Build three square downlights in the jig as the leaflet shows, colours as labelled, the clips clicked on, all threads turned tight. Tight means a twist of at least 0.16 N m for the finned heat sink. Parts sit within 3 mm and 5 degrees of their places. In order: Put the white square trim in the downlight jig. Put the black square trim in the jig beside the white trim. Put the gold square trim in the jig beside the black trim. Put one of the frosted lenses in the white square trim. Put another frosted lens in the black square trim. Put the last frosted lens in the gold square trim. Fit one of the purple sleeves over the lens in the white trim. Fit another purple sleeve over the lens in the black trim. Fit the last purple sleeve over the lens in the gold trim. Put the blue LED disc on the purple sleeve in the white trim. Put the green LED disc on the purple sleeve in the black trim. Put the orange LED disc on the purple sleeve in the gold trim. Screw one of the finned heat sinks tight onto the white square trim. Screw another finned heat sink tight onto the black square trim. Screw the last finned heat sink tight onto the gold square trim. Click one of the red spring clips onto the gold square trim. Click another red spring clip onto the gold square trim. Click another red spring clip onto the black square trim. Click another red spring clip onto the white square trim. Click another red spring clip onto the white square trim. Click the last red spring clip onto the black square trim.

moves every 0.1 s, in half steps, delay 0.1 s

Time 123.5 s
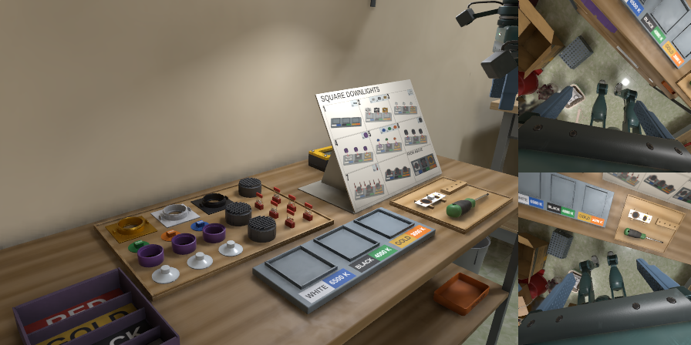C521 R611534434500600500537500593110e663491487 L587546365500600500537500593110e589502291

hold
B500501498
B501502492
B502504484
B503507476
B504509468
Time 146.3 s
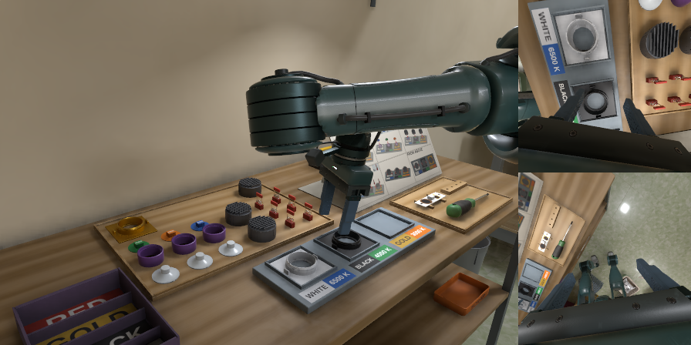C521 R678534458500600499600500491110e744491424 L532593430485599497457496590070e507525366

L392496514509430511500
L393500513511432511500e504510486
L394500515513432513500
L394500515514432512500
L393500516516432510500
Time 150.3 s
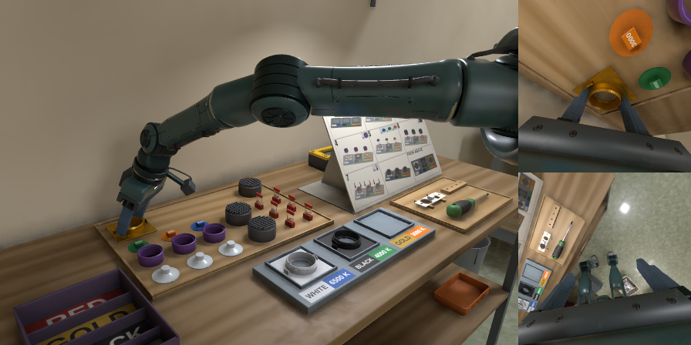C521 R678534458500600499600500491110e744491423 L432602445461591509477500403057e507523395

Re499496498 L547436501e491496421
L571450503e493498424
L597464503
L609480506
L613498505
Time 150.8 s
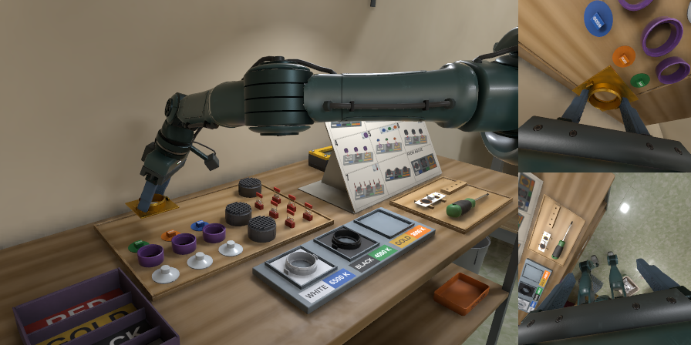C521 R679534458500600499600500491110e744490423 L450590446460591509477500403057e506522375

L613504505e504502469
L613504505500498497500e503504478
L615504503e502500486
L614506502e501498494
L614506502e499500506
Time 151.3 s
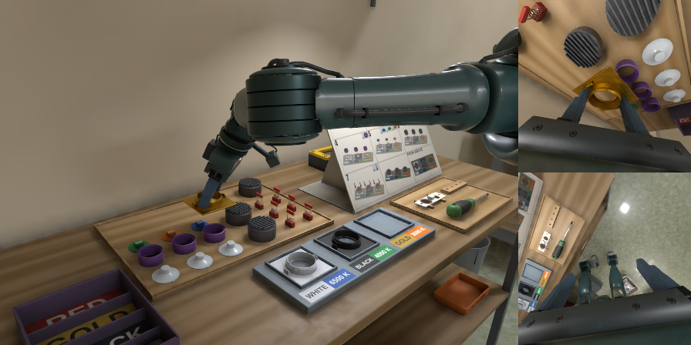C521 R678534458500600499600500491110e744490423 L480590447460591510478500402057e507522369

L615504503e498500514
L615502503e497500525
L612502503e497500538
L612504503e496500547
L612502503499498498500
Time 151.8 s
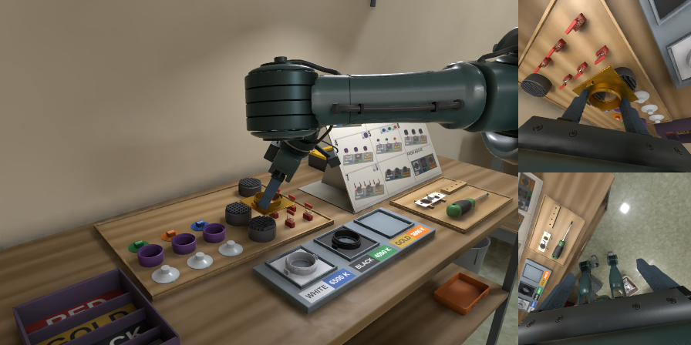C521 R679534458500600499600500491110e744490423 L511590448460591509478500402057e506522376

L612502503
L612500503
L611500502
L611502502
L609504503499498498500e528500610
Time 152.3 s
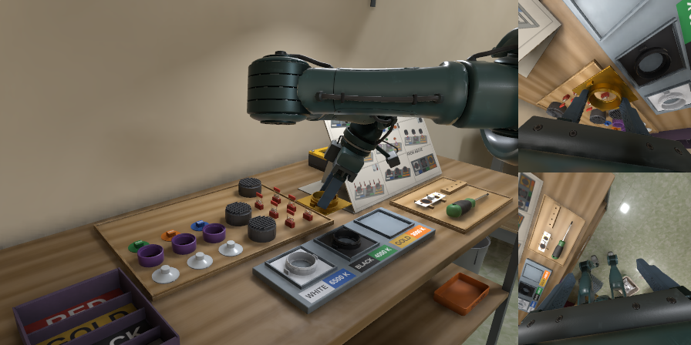C521 R678534458500600500600500491110e744490423 L541590449459591509479500402057e508523400

L609504503e541498616
L599516503e551504610
L588532502
L557540501
L526540500
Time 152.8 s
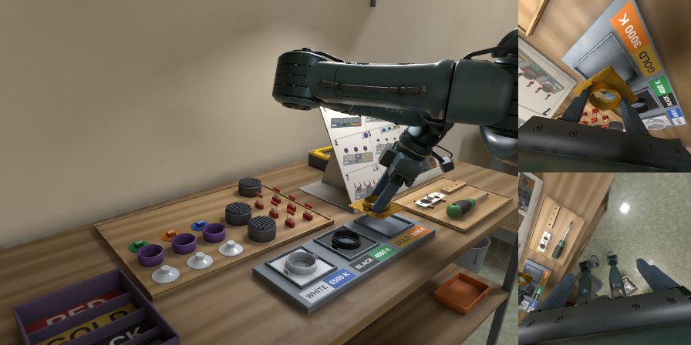C521 R679534458500600499600500491110e744490423 L568595450459591508479500402057e521525426

L507526499500500497500
hold
hold
L498504501
L498510501500498503500
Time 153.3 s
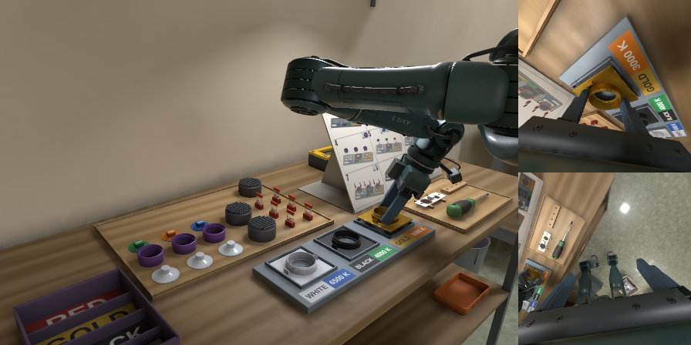C521 R678534458500600500600500491110e744490423 L569600450460591509479500402057e522527427

L498514501
L500512500
L500510500
L500506500
hold
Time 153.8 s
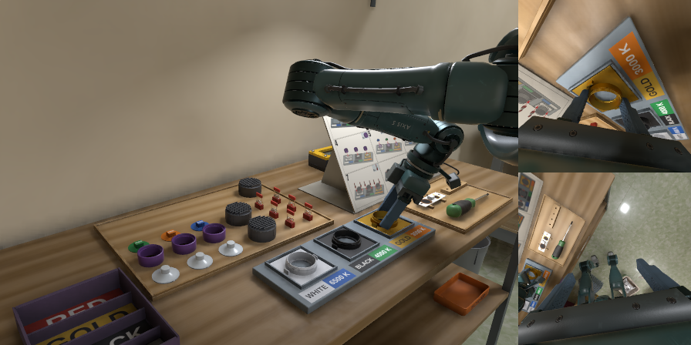C521 R679534458500600499600500491110e744490423 L569603450459591508480500402057e523528428

hold
L500500500500500500510
L500500500500500500506
hold
hold
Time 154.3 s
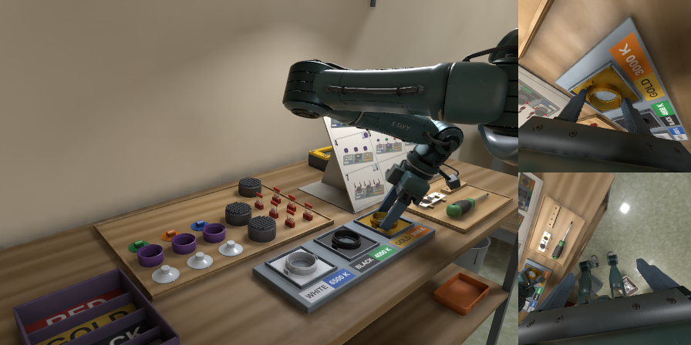C521 R679534458500600499600500491110e744490423 L569603450459591508480500402063e523528428

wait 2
L500480500
L494460502498506501465
L465450507495530504500
L433454512492554506500
L409470511491566507500
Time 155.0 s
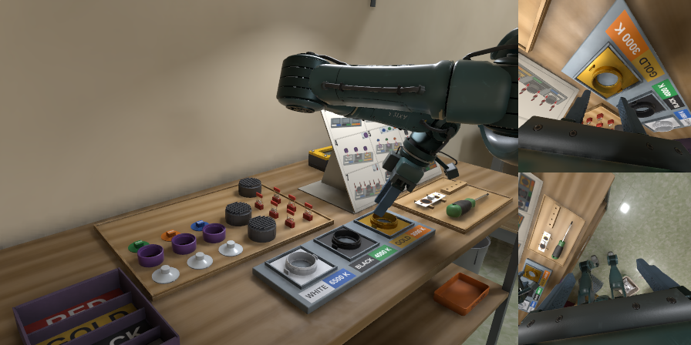C521 R679534458500600499600500491110e744490423 L564594451459591512465497406046e519525424

L399488508489570509500
L394496502488570507500
L395498496487570506500
L397500489485570504500
L397502482484570505500e503502365
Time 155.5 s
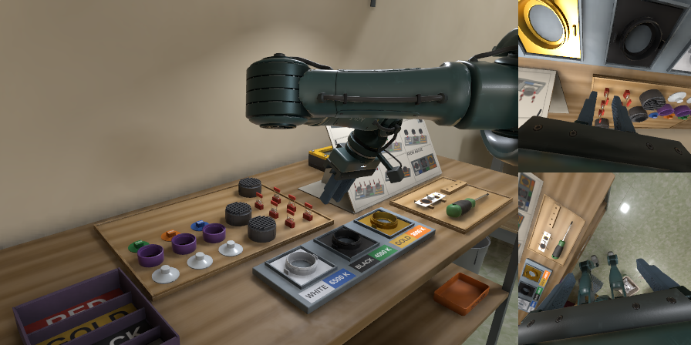C521 R678534458500600499600500491110e744490423 L534592451469591526414484452028e506522380

L398500474482568504500e512502383
L401500466481568502500e518498407
L404502459478568502500e516488426
L406502452477568500500e515490445
L409502447476568499500e512492460
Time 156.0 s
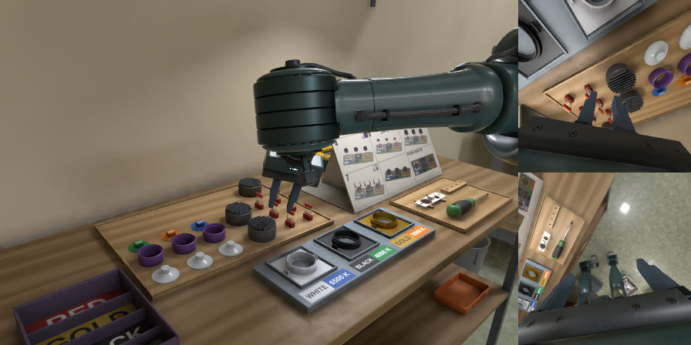C521 R679534458500600499600500491110e744490423 L507592441485596523403481515028e510521356

L413506441475568497500
L422514440473568495500
L434522442473564495500
L459530461476554496500e492502522
L484534480480542498500
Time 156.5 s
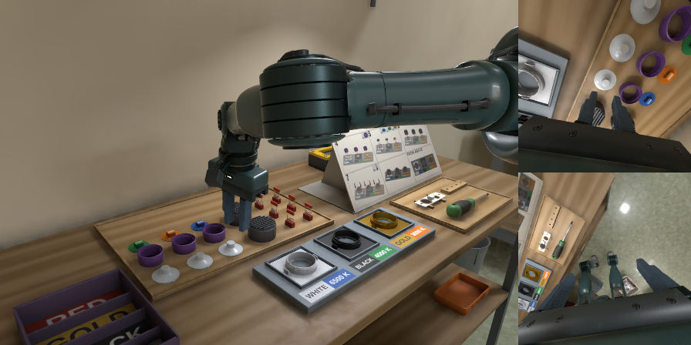C521 R679534458500600500600500491110e744490423 L488597426499600505428496569028e510519355

L498522494489524499500
hold
L500500500
hold
hold
L499510498
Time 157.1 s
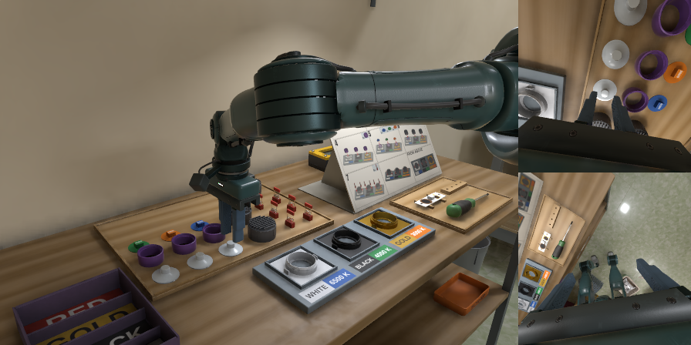C521 R678534458500600500600500491110e744490423 L488600426500600500435500576028e509519358

L496520495500502500495
L496522498
L497520500500500500500
L500512500
hold
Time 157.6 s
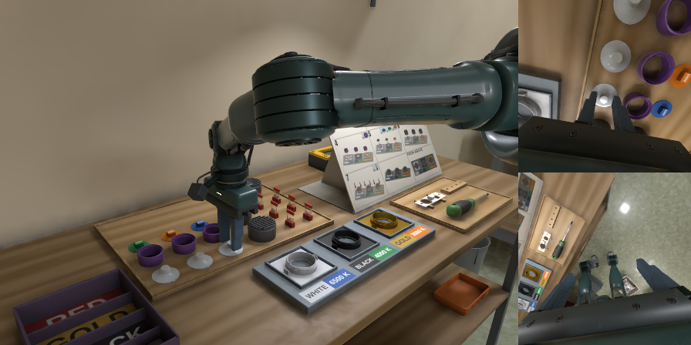C521 R678534458500600499600500491110e744490423 L487604425500600500436500577025e509519360

hold
L500500500500500500488
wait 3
L500500500500500500495
hold
hold
L500482500
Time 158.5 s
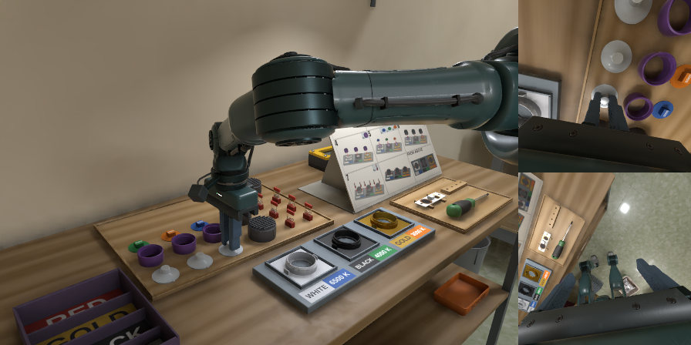C521 R678534458500600499600500491110e744490423 L487604425500600500436500577015e509519360

L502460499
L517444492e509496473
L535438483e515494458
L558454470e521492445
L576478458e523490446
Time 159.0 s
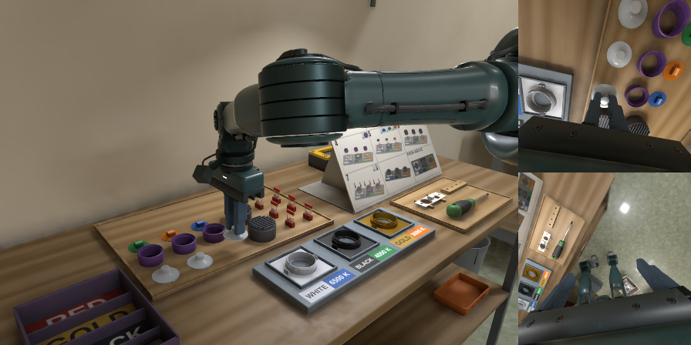C521 R678534458500600499600500491110e744490423 L493592423500600500436500577015e512518351

L586494455e526490446
L586502455e527490448
L582512458e525494457
L571518464
L547524476
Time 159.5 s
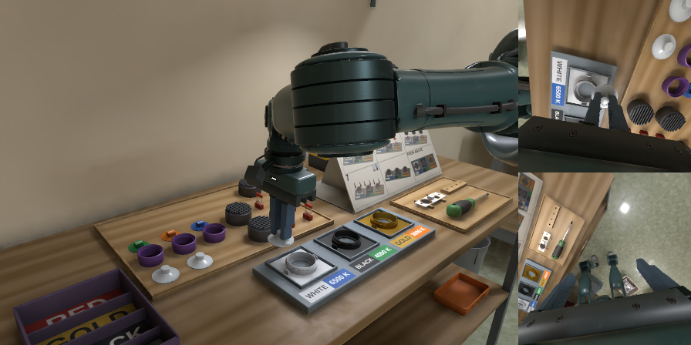C521 R679534458500600499600500491110e744491423 L513592412499600500436500577015e518516340

L524528486
L511520494
hold
hold
hold
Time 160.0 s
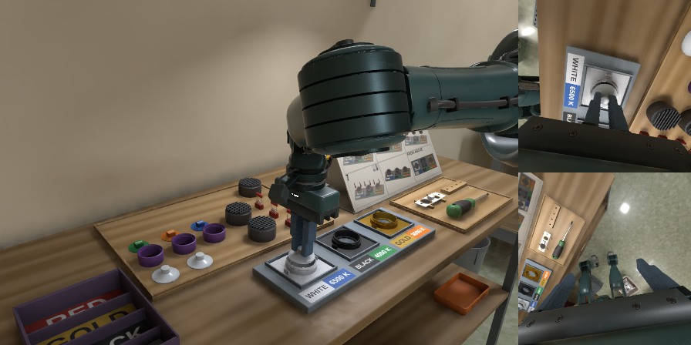C521 R678534458500600500600500491110e744491423 L520597408500600500436500577014e519515338

L499504498502500499500
L498508497
L499516498
L500522500
L500520500
L500512500
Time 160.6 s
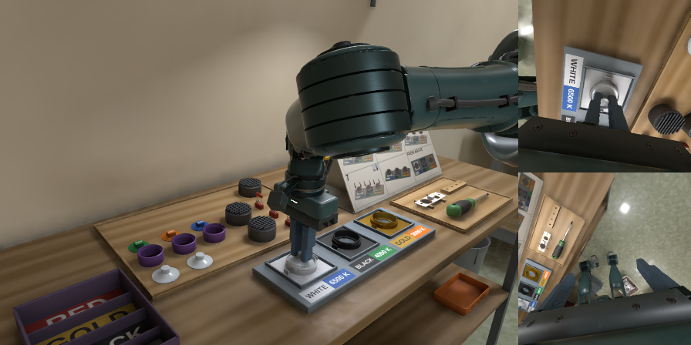C521 R678534458500600499600500491110e744491423 L520600408500600500436500577014e518515339

hold
L500502500
hold
hold
L500500500499500498510
L500498500500500500506
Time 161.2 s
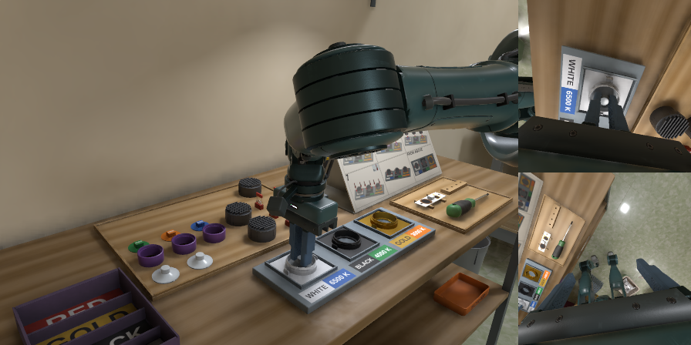C521 R679534458500600500600500491110e744491423 L520601408501600500436500577015e518515339

L500498500500500500500
hold
hold
hold
hold
L497480500e505502491
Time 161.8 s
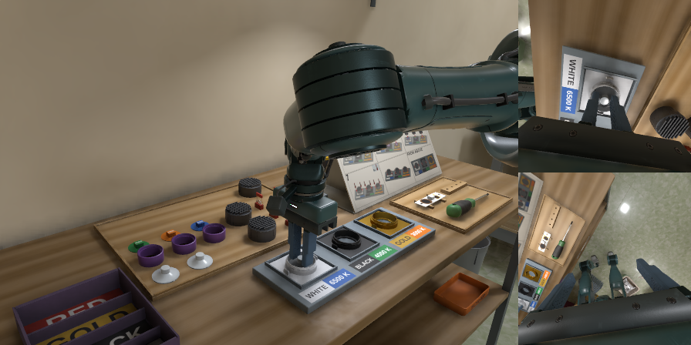C521 R679534458500600499600500491110e744491423 L520601408501600500436501577020e518515339

L488462502500500500508e509500485
L457462506e503498498
L420474512e495502507
L400486515e488506517
L394494518500500503500e483508526
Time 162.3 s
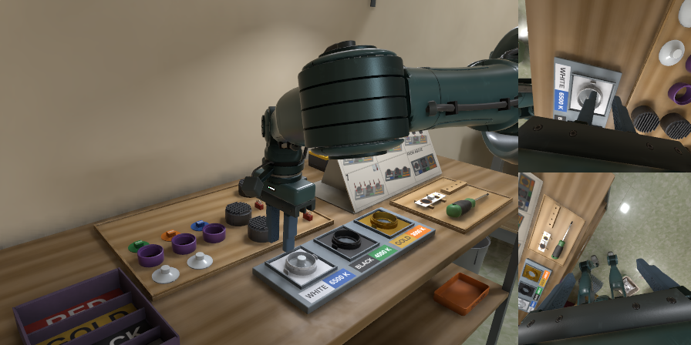C521 R679534458500600499600500491110e744490423 L508594410501600500436501577028e519515338

L393500516e479510535
L393502516e477512541
L402512514
L413522513
L441528509
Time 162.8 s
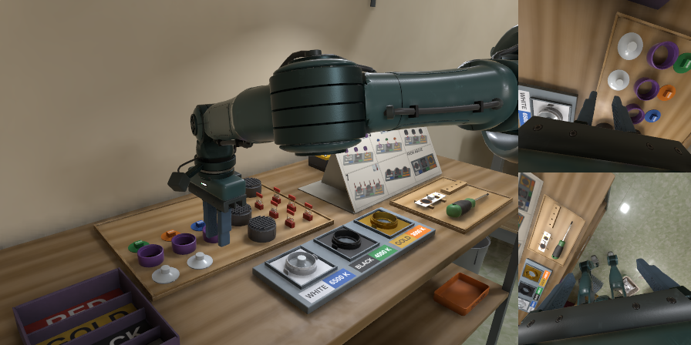C521 R678534458500600500600500491110e744490423 L480595414501600500436501577028e513518348

L468530505
L487520500
hold
hold
hold
L501510502
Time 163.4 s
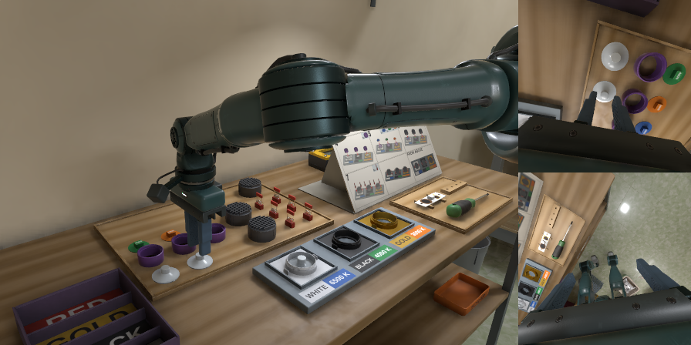C521 R679534458500600499600500491110e744490423 L474600414500600500436500577028e511519354

L501520502498500501494
L501522502e497508505
L502520499500500500500
hold
hold
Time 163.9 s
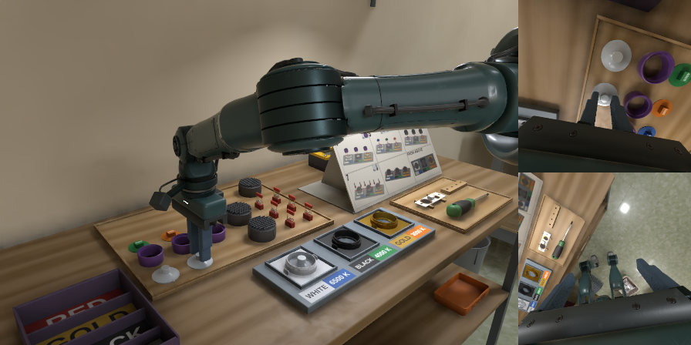C521 R678534458500600499600500491110e744490423 L474604415500600500436500577022e510521355

hold
L500500500500500500488
hold
hold
hold
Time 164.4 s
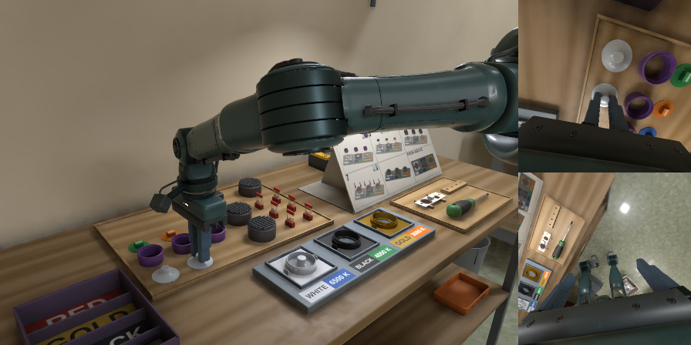C521 R678534458500600499600500491110e744490423 L474604415500600500436500577015e510521355

L500500500500500500495
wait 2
L500482500
L503460500
L518442504
L540436509e510492474
L570454514
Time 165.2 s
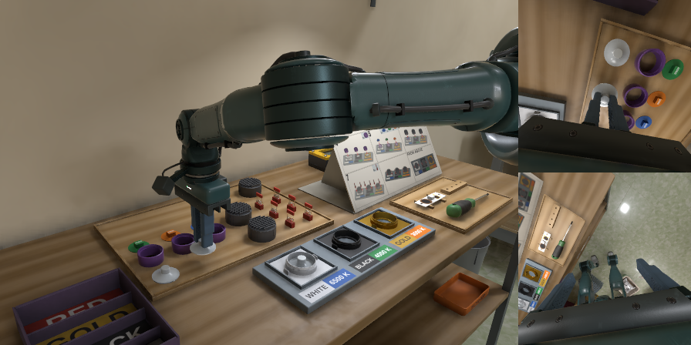C521 R678534458500600499600500491110e744490423 L478593415500600500436500577015e512518351

L592480519
L600494520
L602498519e502500496
Re501504502 L603500521e500504500
L603502521e496504511
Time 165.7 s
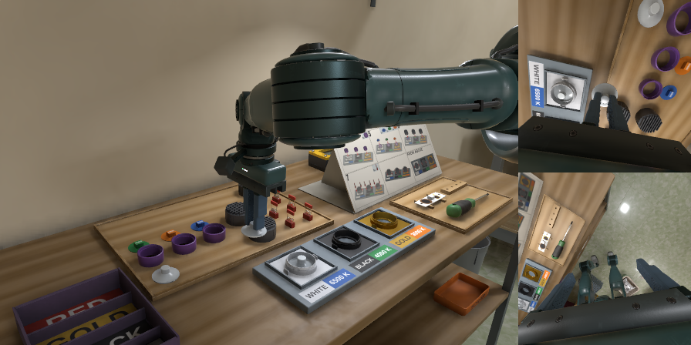C521 R678534458500600500600500491110e744490423 L505590421499600500436500577014e513517349

L603502521
L600500520500500497500
L600500520
L600502520e483508546
L593510518e483514556
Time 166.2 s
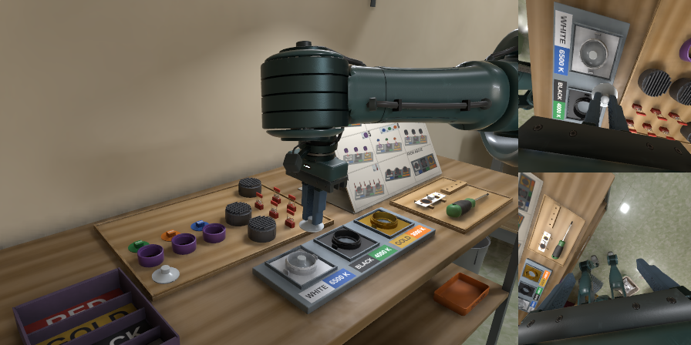C521 R678534458500600500600500491110e744491423 L532591426500600500436500577014e510517357

L582518517
L557526511
L531528506
L513518500
hold
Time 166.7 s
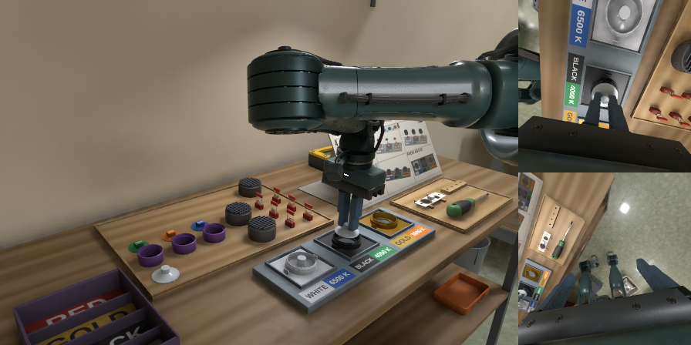C521 R678534458500600499600500491110e744491423 L545596429500600500436500577014e507519369

L500500500
hold
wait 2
L500504500
L498510501
L498518501
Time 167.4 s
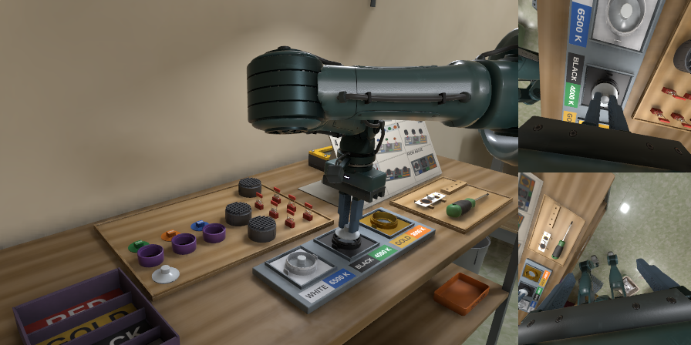C521 R679534458500600500600500491110e744491423 L545597429500600500436500577014e507519369

L500522500
L500518500
L500512500
hold
hold
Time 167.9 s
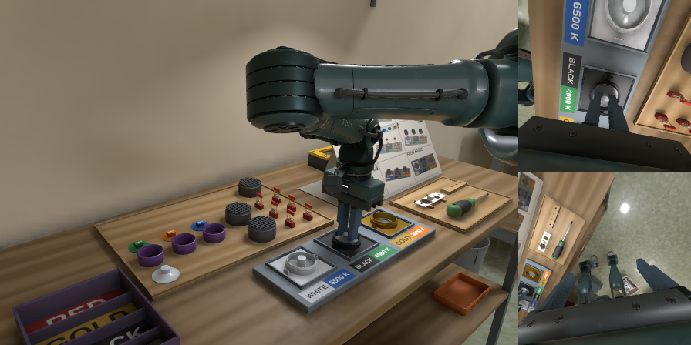C521 R678534458500600499600500491110e744491423 L545601429500600500436500577014e507519371

hold
L500500500500500500510
L500500500500500500506
hold
hold
hold
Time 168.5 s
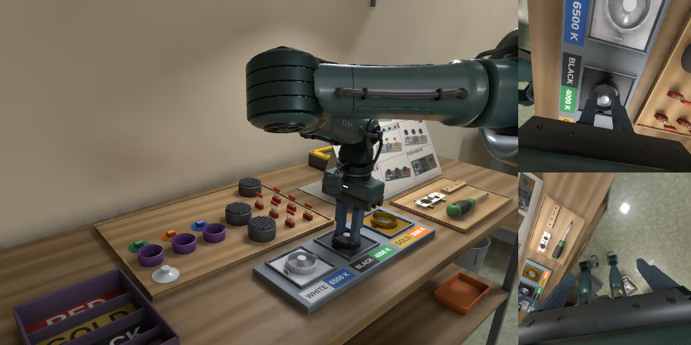C521 R679534458500600499600500491110e744491423 L545601429500600500436500577024e507519371

hold
hold
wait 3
L499482498
L490464497500500500508
L461460490
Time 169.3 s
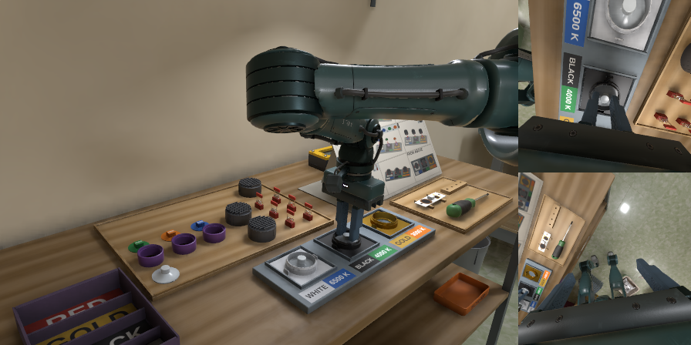C521 R678534458500600499600500491110e744491423 L545599429500600500436500577020e507518368

L428470480e517496431
L408484474e521498427
L402494470
L401500471
L401500471e517496461
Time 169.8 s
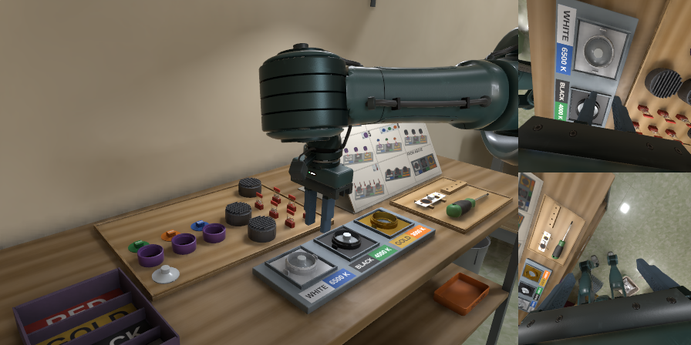C521 R678534458500600500600500491110e744491423 L526593424501600500436500577028e511517353

L401500471e514498469
L401500471500500503500e509496480
L401502471e508498484
L401502471e504508492
L401498471
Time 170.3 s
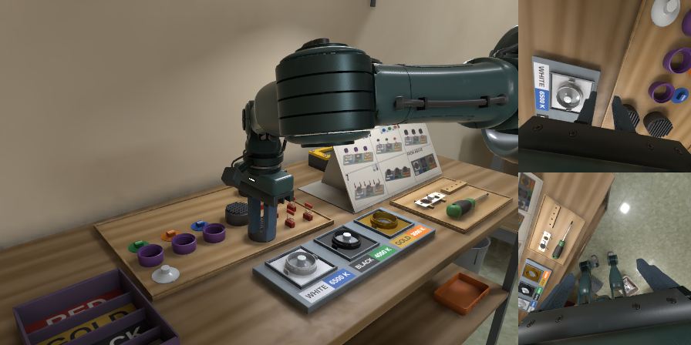C521 R679534458500600499600500491110e744491423 L497594415500600500436500577028e515516345

L401500471
L401502471
L402504473e489512521
L409512472e487516526
L420520476e487518528
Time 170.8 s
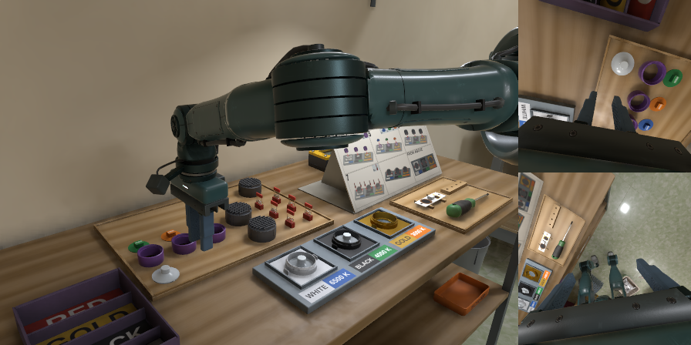C521 R679534458500600499600500491110e744491423 L470594407501600500436500577028e512518350

L446526484
L471528492
L489518499
L497506500
hold
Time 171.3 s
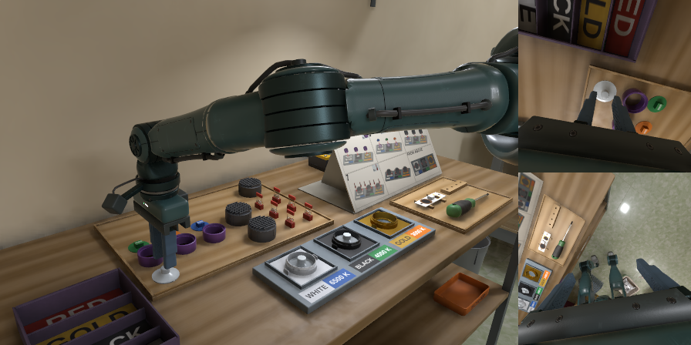C521 R678534458500600499600500491110e744491423 L460600404500600500436500577028e511521354

hold
L500508500
L501518502500500500494
L501522502
L500518500
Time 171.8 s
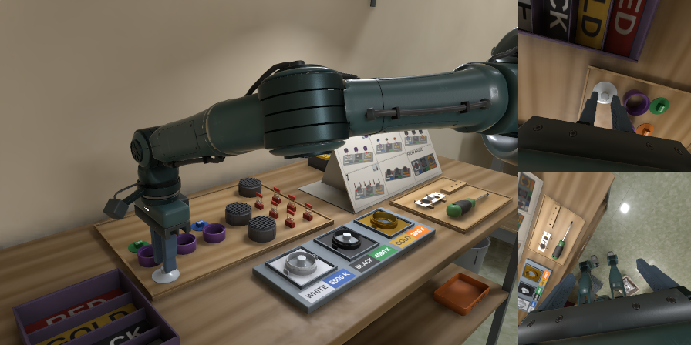C521 R678534458500600500600500491110e744491423 L460602404500600500436500577022e510521354

L500510500
hold
hold
L500500500500500500488
hold
